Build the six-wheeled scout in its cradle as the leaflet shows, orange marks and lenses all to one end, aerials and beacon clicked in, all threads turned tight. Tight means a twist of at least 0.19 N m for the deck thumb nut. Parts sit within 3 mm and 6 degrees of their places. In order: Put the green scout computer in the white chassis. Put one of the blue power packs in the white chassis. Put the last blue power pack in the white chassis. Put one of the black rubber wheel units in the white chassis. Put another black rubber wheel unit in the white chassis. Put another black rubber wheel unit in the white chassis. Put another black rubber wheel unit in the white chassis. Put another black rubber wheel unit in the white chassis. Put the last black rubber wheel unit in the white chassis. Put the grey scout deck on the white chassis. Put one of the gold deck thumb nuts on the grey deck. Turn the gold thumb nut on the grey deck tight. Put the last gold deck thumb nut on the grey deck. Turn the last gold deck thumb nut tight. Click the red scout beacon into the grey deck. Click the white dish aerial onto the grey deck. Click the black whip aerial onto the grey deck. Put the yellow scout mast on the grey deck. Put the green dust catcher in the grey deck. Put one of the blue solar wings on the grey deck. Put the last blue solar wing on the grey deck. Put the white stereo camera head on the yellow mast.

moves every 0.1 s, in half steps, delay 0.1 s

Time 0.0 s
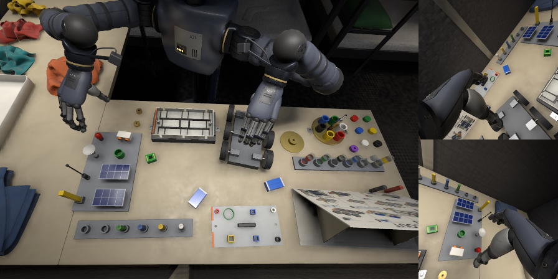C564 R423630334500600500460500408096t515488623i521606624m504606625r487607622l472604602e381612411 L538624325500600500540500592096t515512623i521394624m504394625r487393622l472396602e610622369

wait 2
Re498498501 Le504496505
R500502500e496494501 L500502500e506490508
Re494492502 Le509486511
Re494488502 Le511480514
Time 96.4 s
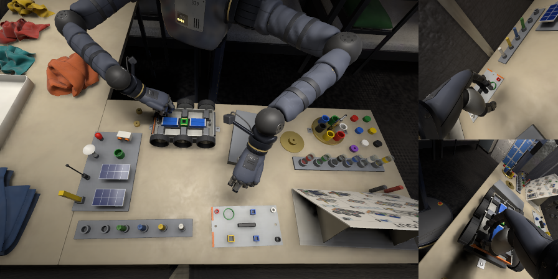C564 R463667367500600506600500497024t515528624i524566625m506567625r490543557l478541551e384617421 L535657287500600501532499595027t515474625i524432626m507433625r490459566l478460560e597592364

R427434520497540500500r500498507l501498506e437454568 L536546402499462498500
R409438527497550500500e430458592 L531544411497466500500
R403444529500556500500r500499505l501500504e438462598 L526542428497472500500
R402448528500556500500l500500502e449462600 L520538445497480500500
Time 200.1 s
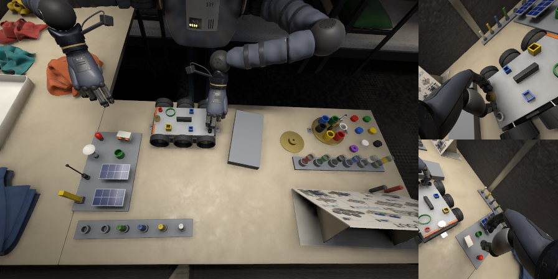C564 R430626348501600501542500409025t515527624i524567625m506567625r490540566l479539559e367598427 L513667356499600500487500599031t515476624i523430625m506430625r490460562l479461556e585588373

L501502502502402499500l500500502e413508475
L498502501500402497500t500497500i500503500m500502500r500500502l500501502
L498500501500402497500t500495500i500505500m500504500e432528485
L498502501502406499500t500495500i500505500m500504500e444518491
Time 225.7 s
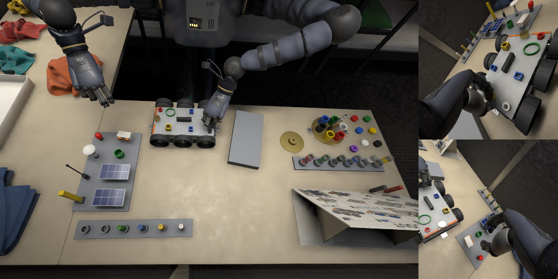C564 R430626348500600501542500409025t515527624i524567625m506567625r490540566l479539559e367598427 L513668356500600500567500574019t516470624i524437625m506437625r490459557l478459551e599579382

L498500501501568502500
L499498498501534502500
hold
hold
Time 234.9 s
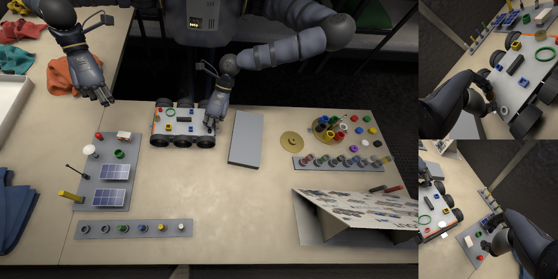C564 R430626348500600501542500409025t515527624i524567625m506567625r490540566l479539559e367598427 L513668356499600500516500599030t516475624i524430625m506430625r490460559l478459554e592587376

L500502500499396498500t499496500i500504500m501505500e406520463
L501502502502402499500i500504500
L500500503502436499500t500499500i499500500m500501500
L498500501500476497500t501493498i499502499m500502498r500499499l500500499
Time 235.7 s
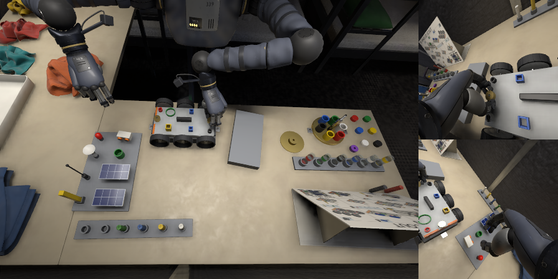C564 R430626348500600501542500409025t515527624i524567625m506567625r490540566l479539559e367598427 L513668356500600500451500587019t516470623i524436625m506435624r490460563l479460557e575592370

L502500499500526500500t500489497r500500497e518486506
L502500499500554500500t500488497i499505499m500506499r500500497l500500498
L501500502500566500500t500486496i500506498m500506498r500499497l500500498
L500500500500566500500t498484495i500507498l500500498e552484520
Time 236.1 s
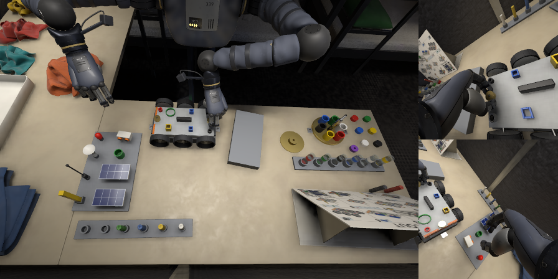C564 R430626348501600501542500409025t515527624i524567625m506567625r490540566l479539559e367598427 L513668356500600500475500597019t518470624i523436625m506436625r490460560l479460554e579589371

L500500500500544500500t496483495i499508498m500507497r500499497l500499498
Lt495482494i499508498m500507497
Lr500499498l500499499
Lt494483494l500499499
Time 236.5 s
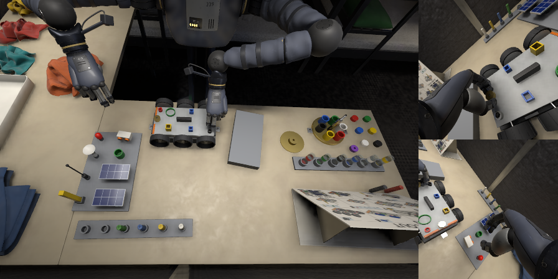C564 R430626348500600501542500409025t515527624i524567625m506567625r490540566l479539559e367598427 L513668356500600500500500600017t519469624i524436625m506437624r490459557l479459552e587587374

L499500498500504500500
L499500498500528500500t494483494r499499499
L500500500501554502500
L500498500501568502500e557486529
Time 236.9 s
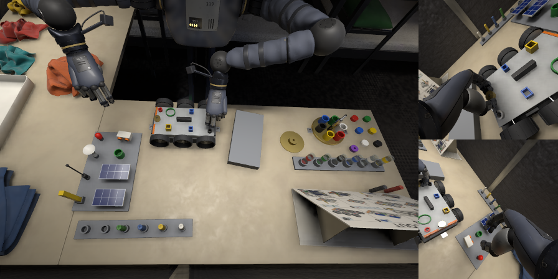C564 R430626348501600501542500409025t515527624i524567625m506567625r490540566l479539559e367598427 L513668356500600500520500598017t519469624i524436625m506437624r490458556l478458551e592587376

L499498498500568500500t493483494i499509497r500499500
L497498500498544501500
Lt490483494m501505498
L499500498500504500500
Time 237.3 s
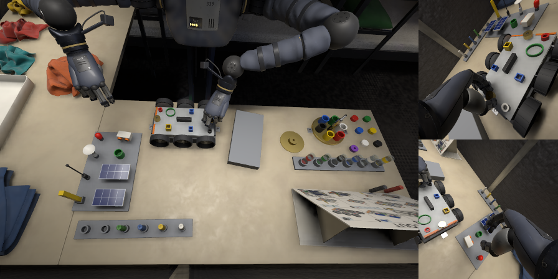C564 R430626348500600501542500409025t515527624i524567625m506567625r490540566l479539559e367597427 L513668356500600500550500587017t519469624i524437624m506437624r490457556l478458551e599585380

hold
L502498499i499506498
hold
Rt500496501i500505501m500497498 Lt490483493
Rt500485503i498517503m499485488
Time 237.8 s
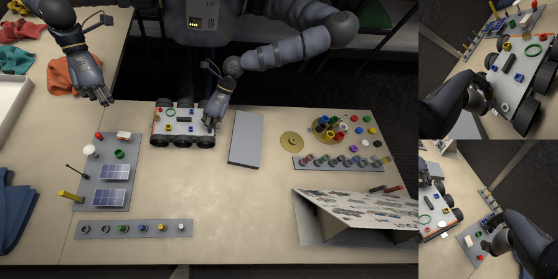C564 R430626348500600501542500409025t515527624i524567625m506567625r490540566l479539559e367597427 L513668356500600500551500586017t519469624i524438624m506436625r490457556l478458551e599585380

Rt500472501i497529501m499477469
Rt500467498i493531497m500482462
Rt501475497i494521496m501492468
Ri495510497m501499480
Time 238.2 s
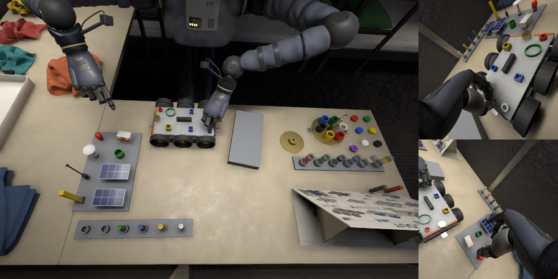C564 R430626348501600501542500409060t515497625i519599626m505544589r490540566l479539559e367597427 L513668356500600500550500586017t518469623i524438624m506436625r490457556l478458551e599585380

Rt500495499m500500490
Rm500500495
hold
hold
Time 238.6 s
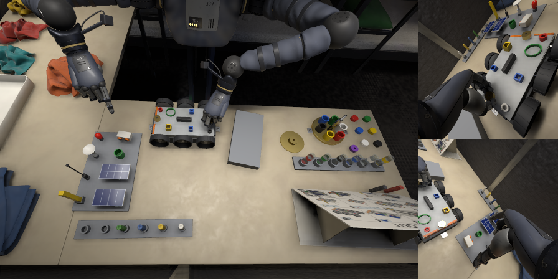C564 R430626348501600501542500409072t515488623i515605624m506544575r490540566l479539559e367597427 L513668356500600500550500586017t518469623i524438624m506436625r490457556l478458551e599585380

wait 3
R496506498500498500500t500509502i499487502 Lt494490497i499503499m500504499
R490514498500496500500t500514502i499482502 Lt499499500i500501500m500501500
R486522496500494500500t500514501i500484501 L502496499t500501500i500499500m500499500
R482528494500490500500i500489500 L502494499t499502500i500497500m500497500
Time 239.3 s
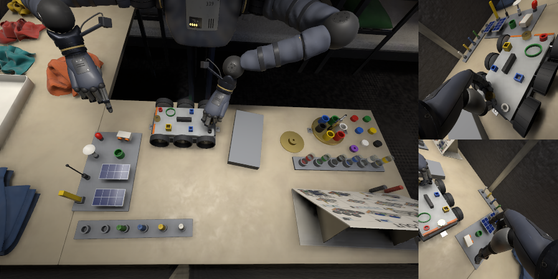C564 R428629347500600501545500411052t515499625i515589626m506544575r490540566l479539559e367598429 L513668356500600500550500586020t519470624i524437624m506436625r490457556l478458551e599585380

R477536493500488500500i500489500 L502482499t499503500i500496500m500496500
R474540493500488500500i500488500 L506466501t499503500i500496500m500496500
R471544493500486500500t500502498i500488500 L529458497500498500500i500499500e528464529
R470546491500486500500t500508500i500494500 L558460489500496500500t498503500i500498500m500498500r500502503l500501501e550466547
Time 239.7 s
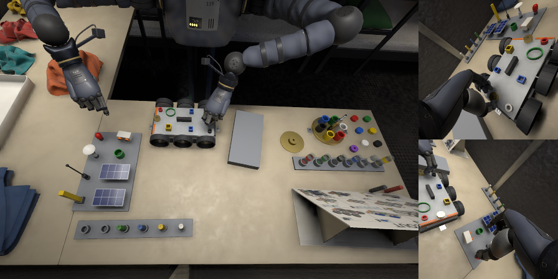C564 R422638346500600501553501415040t515504625i515575626m506544575r490540566l479539559e366600431 L515661356500600500550501587027t518474624i524433624m506431625r490457556l478458551e602580383

R470546491498486501500t500511500i500496500 L591466483500494500500t498503500i500498501r500503504l501502505e575476568
R473546491498486501500t500511500 L610474481500492500500t497503500i500497501m500499500r500502506l500501504e593506581
R473548491500486500500t500510500 L615482480500492500500l500501503e592528585
R471548490500486500500t500500499i500497500 L607488481502494499500l500500502e578538581
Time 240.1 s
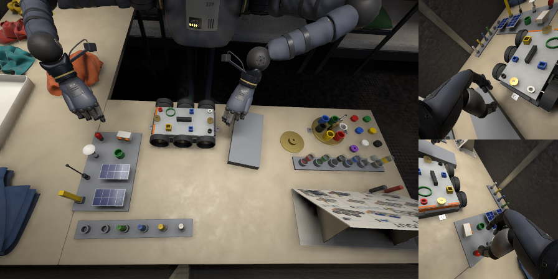C564 R417647344500600500561500421027t515515625i515572626m506544575r490540566l479539559e366602433 L534656352499600499546501589032t516477624i524430625m506430625r490460561l478460555e616578395

R470546491500486500500t500504499i501493498m500500498r500501499l500500499 L589492483502496499500r500500502e557538567
R470546491500486500500t500501500i500499500m500500499r500501500l501500500 L568494486502496499500r500500502l501500502
R473542491498488501500t500506500i500497500 L547496491500496500500r500500502
R477538493498490501500t500502501i499504501m500500501r500500501l500500501 L529498495r500500502l500500502
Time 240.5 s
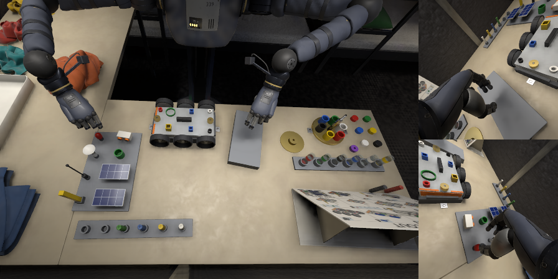C564 R409658341500600500570500428021t515520624i515569625m506544573r490541566l479539559e366604432 L553654348499600500542500591033t515477624i524430625m506430625r490460564l479460558e631586412

R481534495500490500500t500503500 L513498497r500500502
R483530495500492500500 Ll500500501
R486526496500494500500 L500500500
R489522496500494500500
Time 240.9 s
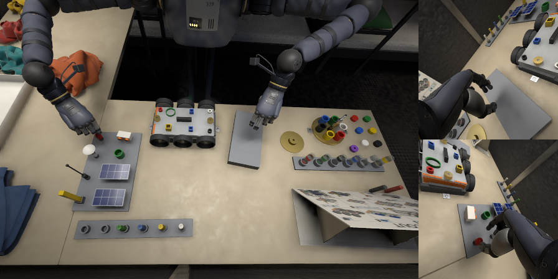C564 R406664341500600500574500433020t515522624i515571626m506544574r490540566l478539560e366605430 L555654348499600500542500591033t515477624i524430625m506430625r490460566l478460559e631587414

R490518498500494500500 Ll501501501
R493514498
R497510500
R497506500
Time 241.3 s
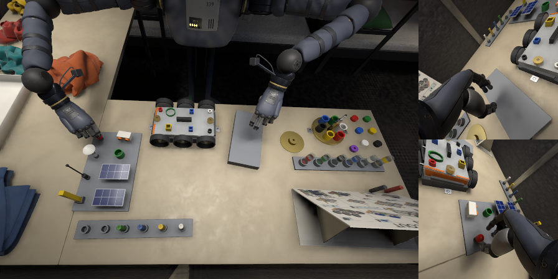C564 R404669340500600500576500435020t515522624i515571626m506544574r490540566l478539560e367607429 L555654348499600500542500591033t515477624i524430625m506430625r490460566l479461560e631587414

hold
R500500500
hold
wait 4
R500516500500498500500
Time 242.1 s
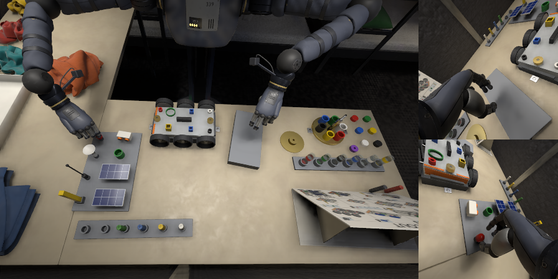C564 R404669340500600500576500435020t515522624i515571626m506544574r490540566l478539560e367607429 L555654348499600500542500591033t515477624i524430625m506430625r490460566l479461560e631587414

R500530500
R502534499
R502530499t500504500i500495500
R500522500t500505500i500494500
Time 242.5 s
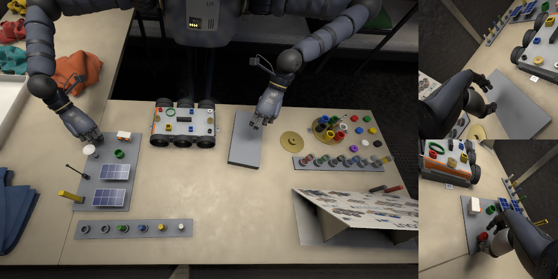C564 R404676340500600500577500436019t515523624i515570626m506544574r490540566l478539560e367608428 L555654348499600500542500591033t515477624i524430625m506430625r490460566l479461560e631587414

R500514503i500494500
R501506502t499504500i500495500
R500502500t499501500i500497499
Rt500506499i501493498m500500499r500500498l500500499
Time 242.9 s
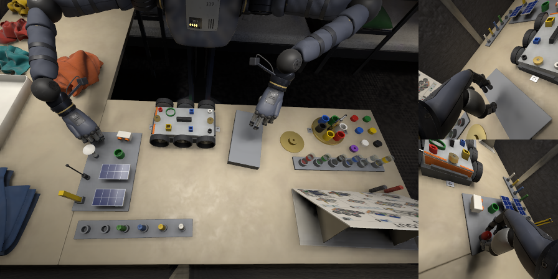C564 R404677340500600500577500436011t515528624i515564626m506544574r490540566l478539560e367609427 L555654348499600500542500591033t515477624i524430625m506430625r490460566l479461560e631587414

Rt500505500i500494500m500500501r499500500
Rt500503500i500498500m500500501
Rt501506498i501494498m500500499r500500499l501500499
Rt501511497i502489496m500500497r500500497l501501497
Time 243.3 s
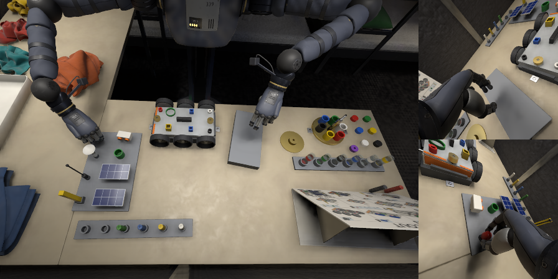C564 R404677340500600500577500436009t515529625i515562626m506544574r490540566l478539559e367609427 L555654348499600500542500591033t515477624i524430625m506430625r490460566l479461560e631587414

hold
R500498500t501512497i501489497m500500497r500500497
R500492500m500500497r500500497l501500498
R500484500m500500497l500500498
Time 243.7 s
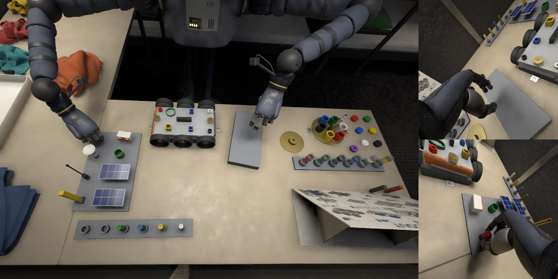C564 R404677340500600500576500436008t515530624i515562625m506544570r490540562l479540556e367609427 L555654348499600500542500591033t515477624i524430625m506430625r490460566l479461560e631587414

R500478500m500500497r500500497l500500498
R500476500
R500484500m500500497r500501497l500501498
hold
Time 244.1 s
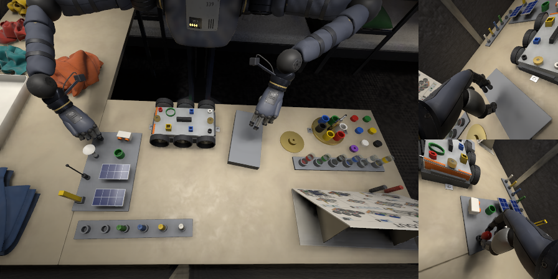C564 R404673340500600500576500436008t515530624i515561625m506544567r490540559l478540553e367608428 L555654348499600500542500591033t515477624i524430625m506430625r490460566l479461560e631587414

Rm500500497r500501498l500501498
hold
R504498502m500500497r500501498l500501499
R516482507500494500500
R532462518500488500500
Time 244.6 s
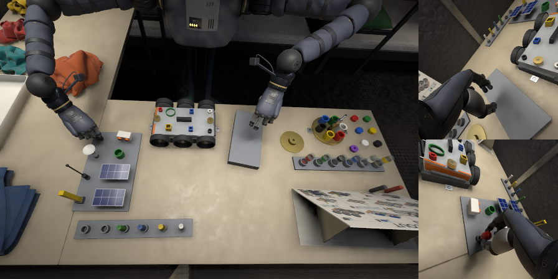C564 R404673340500600500576500436008t515530624i515561625m507544564r490542557l478541552e367608428 L555654348499600500542500591033t515477624i524430625m506430625r490460566l479461560e631587414

R561454531500480500500
R589456544500470500500e499486498
R603460551500464500500e501486492
R607466553500462500500
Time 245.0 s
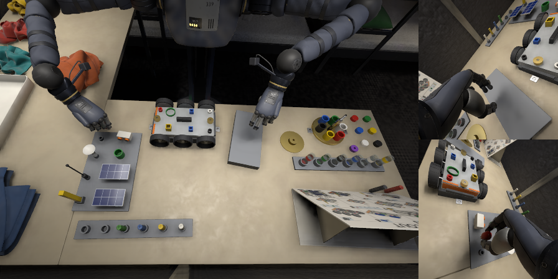C564 R420663348500600500587500451008t515530624i515561625m507544563r490542556l478542551e367605428 L555654348499600500542500591033t515477624i524430625m506430625r490460566l479461560e631587414

R608474555500462500500
R608478555500464500500
R604484553500464500500
R598490549502466499500
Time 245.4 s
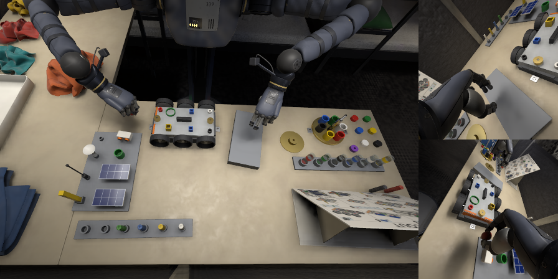C564 R443657359499600499597501477008t515530624i515561625m507544563r490542556l478542551e369605421 L555654348499600500542500591033t515477624i524430625m506430625r490460566l479461560e631587414

R584500541502472499500
R565506533500478500500e522498457
R540512522500486500500
R522514511502492499500
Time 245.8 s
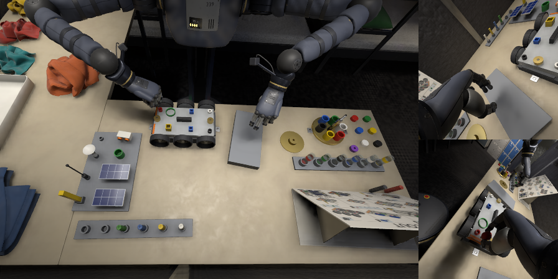C564 R460657368499600499600501497008t515530624i515561625m507544563r490542556l478542551e373606412 L555654348499600500542500591033t515477624i524430625m506430625r490460566l479461560e631587414

hold
hold
R500500500
hold
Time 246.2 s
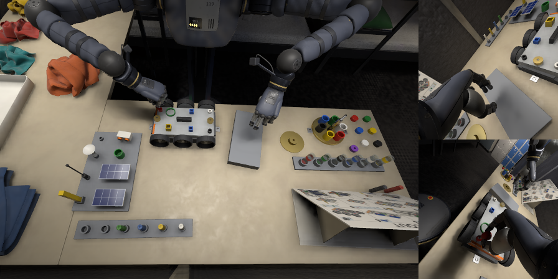C564 R462659368499600500600501499008t515530624i515561625m507544563r490542556l478542551e374606411 L555654348499600500542500591033t515477624i524430625m506430625r490460566l479461560e631587414

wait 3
R500504500498500501500
R502510499
R502514499
R500514500
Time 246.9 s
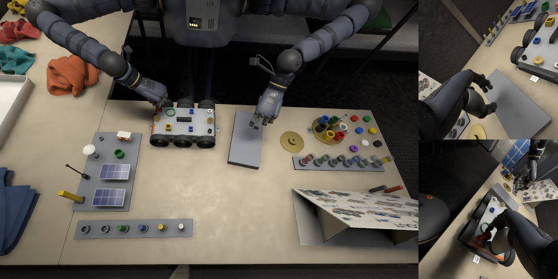C564 R462660368499600499600501499008t515530624i515561625m507544563r490542556l478542551e374607411 L555654348499600500542500591033t515477624i524430625m506430625r490460566l479461560e631587414

R500512500
R500510500
R500510500
R500510500
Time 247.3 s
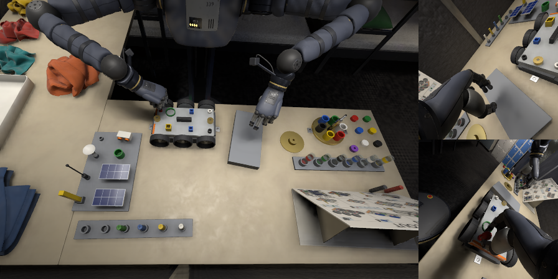C564 R462663368499600499600501499008t515530624i515561625m507544563r490542556l478542551e374608411 L555654348499600500542500591033t515477624i524430625m506430625r490460566l479461560e631587414

hold
hold
hold
hold
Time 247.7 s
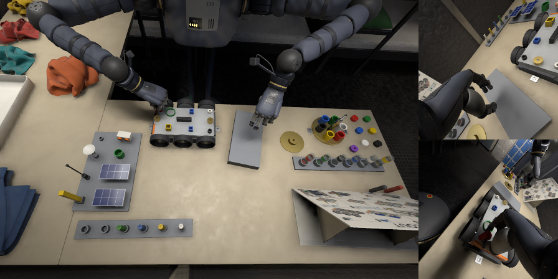C564 R462664368499600499600501499008t515530624i515561625m507544563r490542556l478542551e374608411 L555654348499600500542500591033t515477624i524430625m506430625r490460566l479461560e631587414

hold
Rt503521493i504480492m500501501r500501501
R500502500t504533486i506469485
R500508500t505537483i507465481
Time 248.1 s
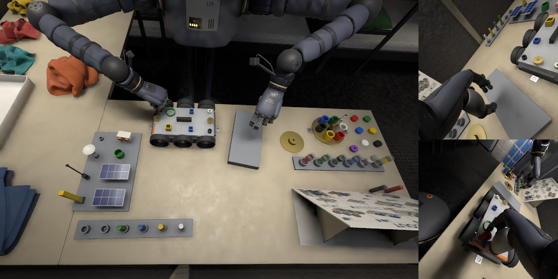C564 R462664368499600499600501499007t515531624i517561625m507545563r490543557l478542551e374608411 L555654348499600500542500591033t515477624i524430625m506430625r490460566l479461560e631587414

R500512500t505537482i506464480r499500500
R500520500m500500499r499500499
R500528500
R498534501
